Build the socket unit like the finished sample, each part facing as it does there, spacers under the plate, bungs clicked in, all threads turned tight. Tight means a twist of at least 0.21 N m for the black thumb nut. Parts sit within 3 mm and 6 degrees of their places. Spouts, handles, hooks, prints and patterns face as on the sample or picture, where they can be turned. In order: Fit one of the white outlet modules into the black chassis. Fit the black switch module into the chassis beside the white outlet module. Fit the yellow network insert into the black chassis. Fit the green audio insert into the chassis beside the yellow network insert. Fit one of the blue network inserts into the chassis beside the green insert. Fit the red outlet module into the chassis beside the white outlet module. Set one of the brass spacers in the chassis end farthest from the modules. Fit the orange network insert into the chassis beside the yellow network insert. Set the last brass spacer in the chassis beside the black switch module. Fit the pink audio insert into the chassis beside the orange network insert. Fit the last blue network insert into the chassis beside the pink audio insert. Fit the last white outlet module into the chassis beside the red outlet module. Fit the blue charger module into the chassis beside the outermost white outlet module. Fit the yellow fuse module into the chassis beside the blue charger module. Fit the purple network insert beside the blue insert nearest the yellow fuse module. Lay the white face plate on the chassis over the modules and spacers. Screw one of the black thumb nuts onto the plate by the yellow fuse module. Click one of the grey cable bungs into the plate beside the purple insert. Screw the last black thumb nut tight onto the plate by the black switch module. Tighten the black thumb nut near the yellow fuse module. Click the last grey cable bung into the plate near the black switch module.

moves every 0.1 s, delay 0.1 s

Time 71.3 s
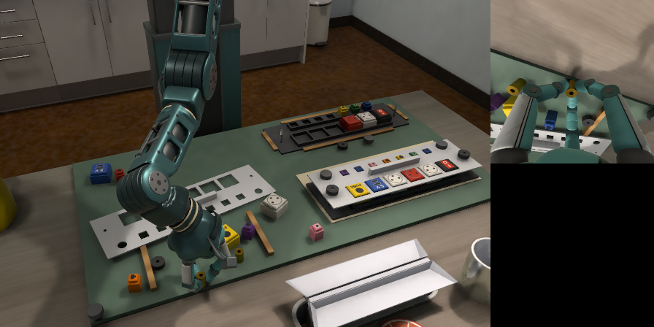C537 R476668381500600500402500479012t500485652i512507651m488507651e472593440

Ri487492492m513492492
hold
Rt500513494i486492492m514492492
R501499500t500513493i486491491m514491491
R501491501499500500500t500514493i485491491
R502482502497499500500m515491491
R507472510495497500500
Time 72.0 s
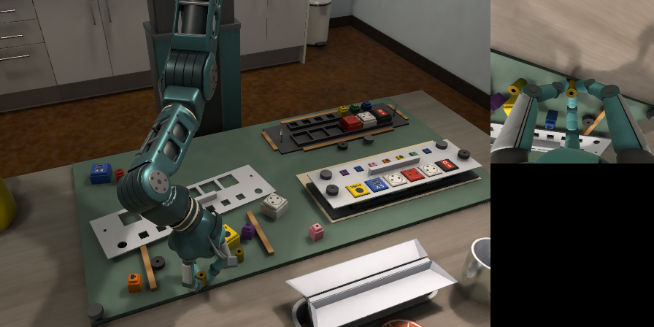C537 R477666381500600500402500479012t500485652i512507651m488507651e473593440

R516467521492494501500i484491490m516491490
R527474536489490501500t500515492i484490490
R536485548487487500500m516490490
R540495556489484499500
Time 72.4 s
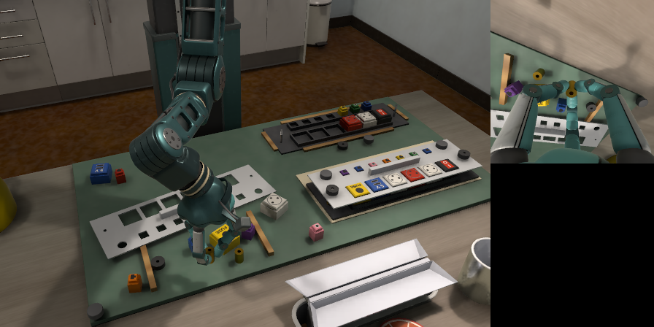C537 R482655388500599488404497472011t500485652i512507651m488507651e477601455

R542499558492483498500
R541501557496484498500
R540501557498484498500
R538500557501484498500
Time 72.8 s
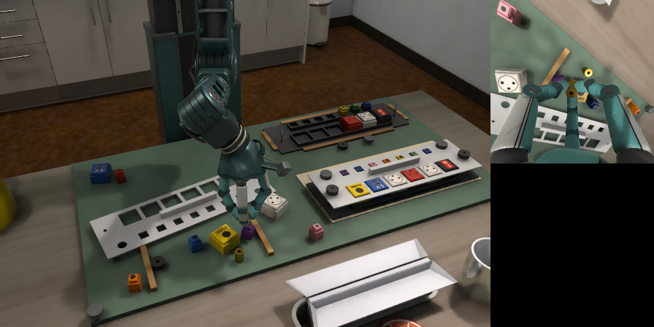C537 R500653411505597477413493452011t500485652i512507651m488507651e482607481

R536500558504483498500
R534500559506483499500
R533501561508484501500
R530500562510484503500
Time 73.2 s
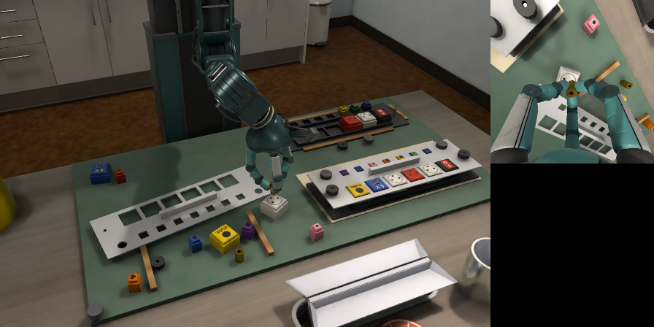C537 R515653434512598482426496433011t500485652i512507651m488507651e480607496

R526500563510484504500
R521500565509484505500
R516501567508484506500
R510501568507484505500
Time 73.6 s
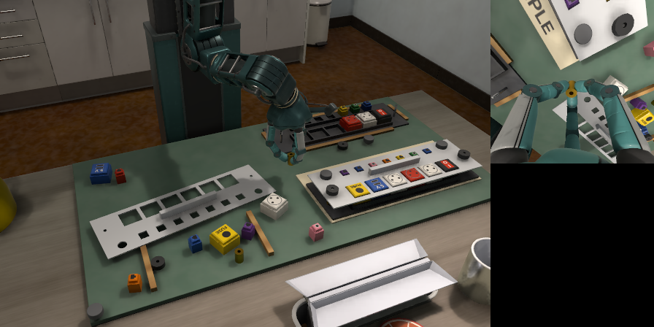C537 R526653460508600496443501418011t500485652i512507651m488507651e471605500

R503500568505485504500
R493500563503486503500
R485501554502488503500
R485503536501492502500
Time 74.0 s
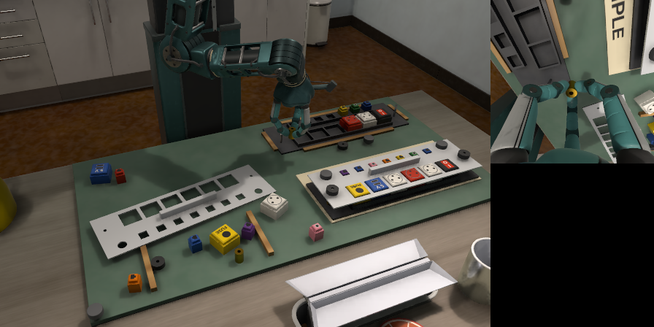C537 R527653488501600502462503408011t500485652i512507651m488507651e459604496

R489505519501496501500
R495504507
hold
hold
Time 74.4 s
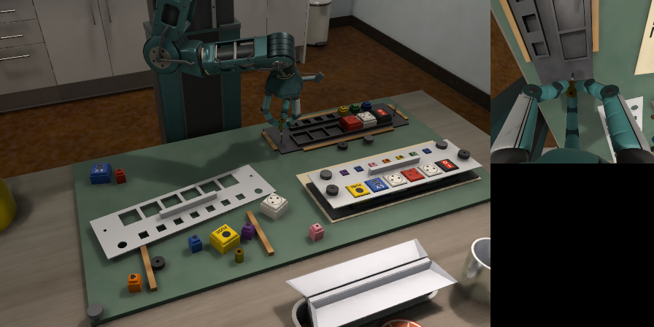C537 R522655498499600503469503405011t500485652i512507651m488507651e453602492

hold
hold
R500501499501499499500t500516491i485490490m516490490
R500502499501499498500
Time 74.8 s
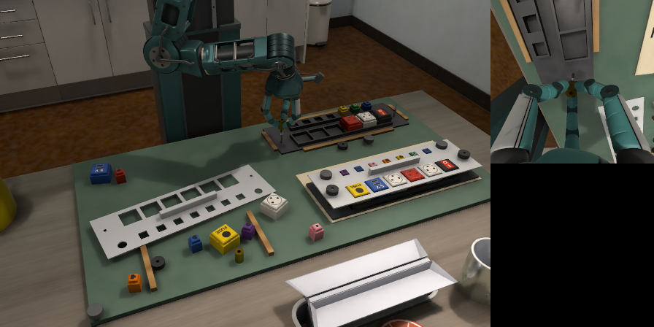C537 R522655498499600504469503405011t500485652i512507651m488507651e453602492

R500505500i485490490m516490490
R500509500i485490491m516490490
R500514500i485490491m516490490
R500517500i485490491m516490490
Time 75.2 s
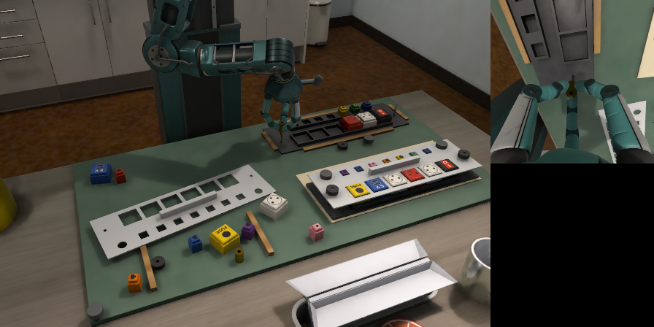C537 R522657498501600504470504405011t500486651i512507651m488507651e452602493

R500518500i485490490m516490490
R500518500i485490490m516490490
R500514500i485490490m516490490
R500509500i485490490m516490490
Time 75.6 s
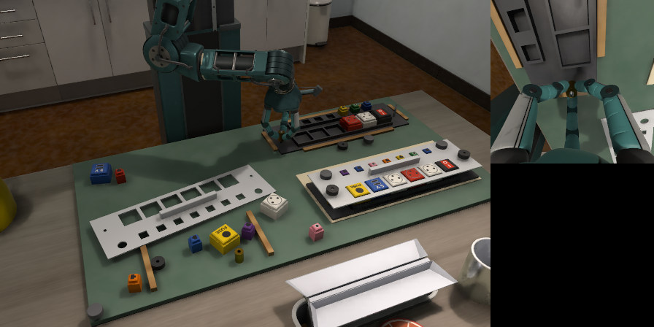C537 R522665498501600504470504405011t500486651i512507651m488507651e452602493

R500504500i485490491m516490490
R500502500i485490491m516490490
Ri485490491m516490490
Ri485490491m516490490
Rt500512494i489492493m512492493
Rt500504498i496497498m504497498
R500499500t500499500i501500500m499500500
R500494500t500499500
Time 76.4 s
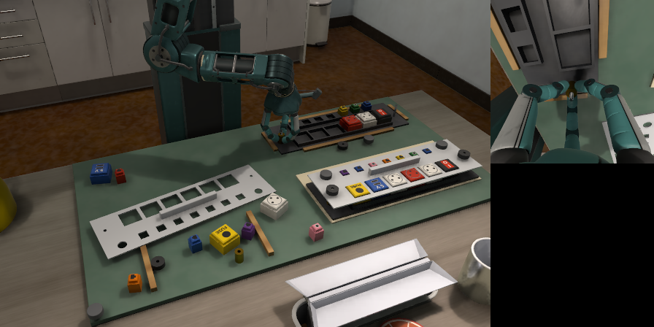C537 R522666498501600504470504405012t500485651i512507651m488507651e453602493

R501488499500501500500t500499500i501501500m499501500
R509481493500503500500t500498500i502501500m498501500
R517477483500506500500t500494500i506503500m495503500
R520483463500512500500t500491500i508504501m492504500
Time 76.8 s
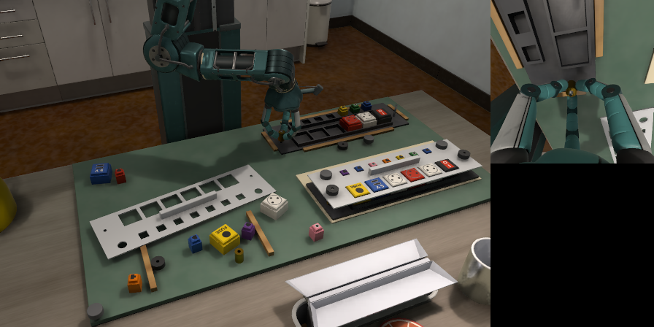C537 R523662497501600504468504405017t500482652i514508651m485509652e453602493

R513493445500517501500t500493500
R504499435499520501500m496502501
R494500434499520500500
R486501434498520500500i502501500
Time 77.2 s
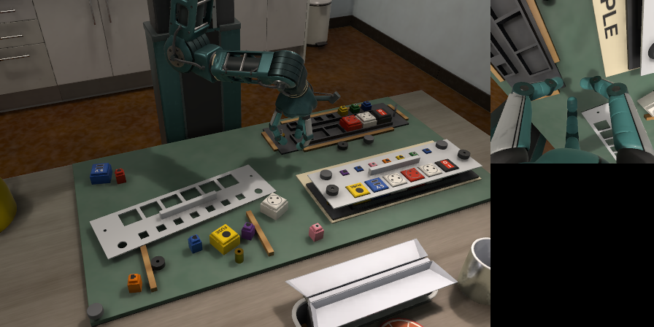C537 R529658477502600504449505414033t500474652i521512652m478513652e466605498

R479501436498520500500
R474500438497521500500
R469500441497521500500
R464501443496521501500
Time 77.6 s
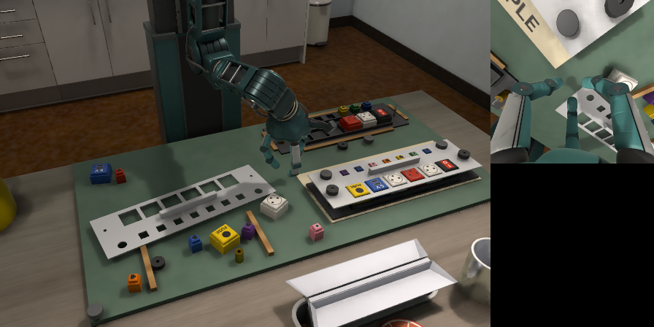C537 R521658451504600502427504432035t500474652i522513652m478513652e477606497

R460501446496521501500
R457501448497521501500
R455500450498522501500
R453500451499522502500
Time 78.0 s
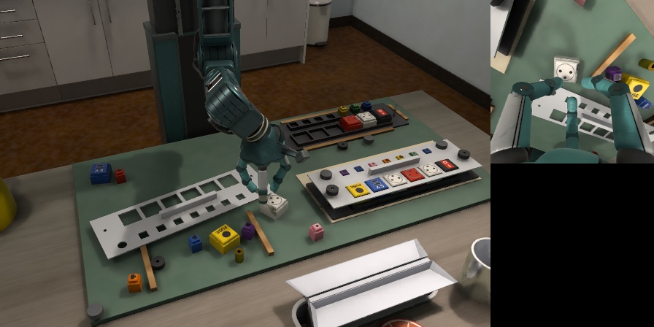C537 R505658429504600497410502456035t500474652i523513652m478513652e482607488

R451500453500522502500
R450501455501522502500
R449500457502522501500
R448500458502521501500
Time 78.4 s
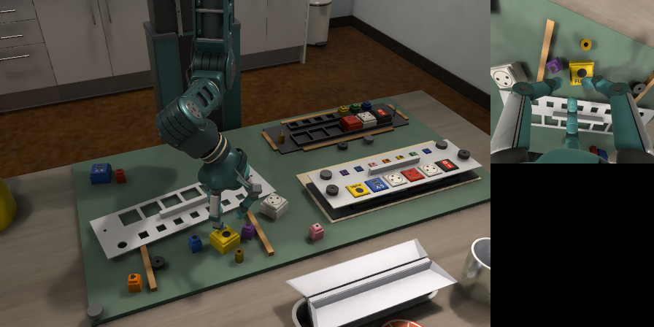C537 R485658410501600497401501486035t500474652i523513652m478513652e480606474

R447500458501521501500
R447500459501522501500
R447500461500522501500
R451500465500520501500
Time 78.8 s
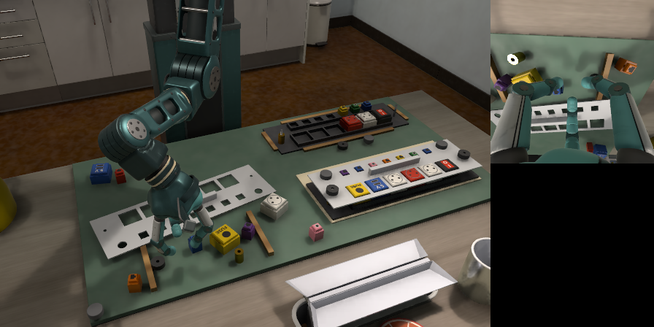C537 R464658393500600500401501516035t500474652i523513652m478513652e471602458

R458501470500516501500
R472504480500511500500
R486507489499506500500
R496506497
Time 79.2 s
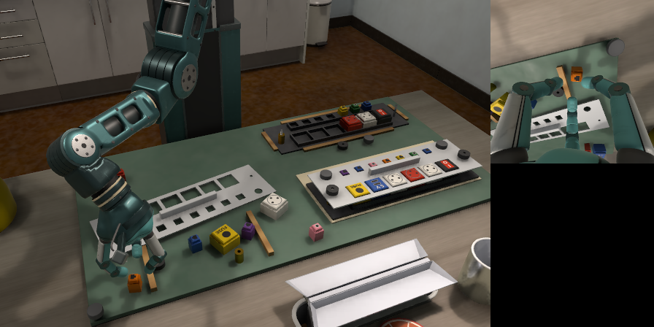C537 R446658381500600501408500539035t500474652i523513652m478513652e461594446

hold
hold
hold
R500500500
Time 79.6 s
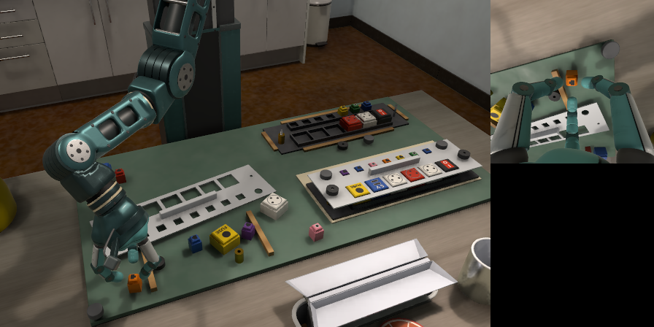C537 R445660381500600500409500541035t500474652i523513652m478513652e460594445

hold
hold
R501500499
R501501498500501500500
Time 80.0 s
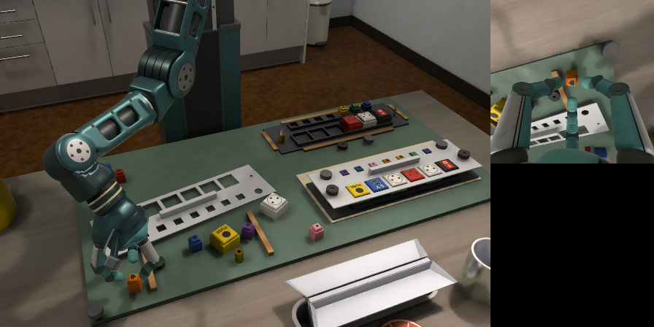C537 R445660381500600500409500541035t500474652i523513652m478513652e460594445

R501507498
R500513499
R500515500
R500513500
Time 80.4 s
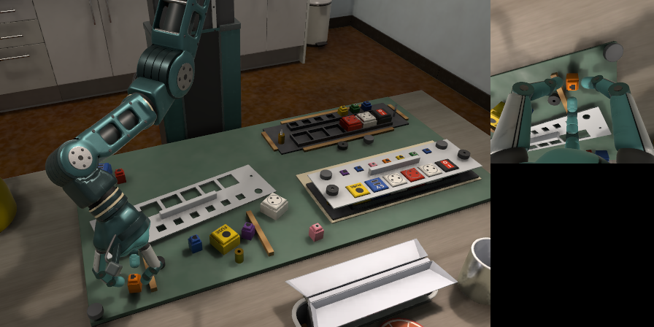C537 R445664380500600500409500541035t500474652i523513652m478513652e460593445

R500508500
hold
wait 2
Rt500504500i496497500m505497500
Rt500510500i491495500m509495500
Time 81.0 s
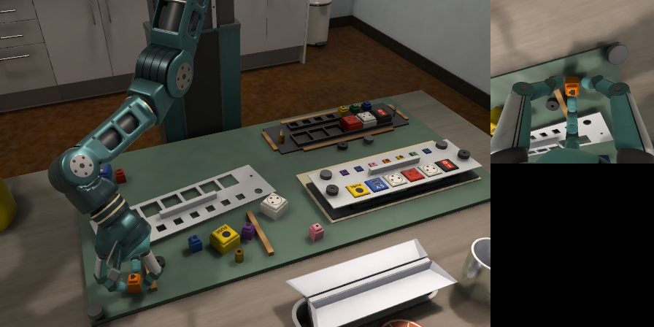C537 R445666380500600500409500541035t500474652i523513652m478513652e460593444

Rt500511500i490494500m510494500
Rt500502500i497498499m503498499
Rt500509494i486492491m512493492
Rt500519488i474485481m522487483
